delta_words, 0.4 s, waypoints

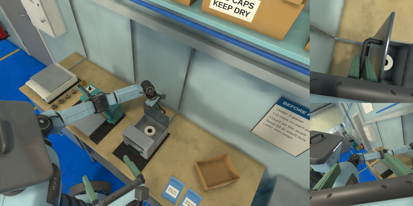R -112 559 175, -58 13 80, 81 21 55, 110. L 69 1104 762, 40 91 -12, -59 16 -79, 10. Camera 2078, 3 81 59, 100 -3 0

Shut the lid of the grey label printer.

R right 0 L left 8 up 2 near 11 tipnear 1 tipleft 1 close 10
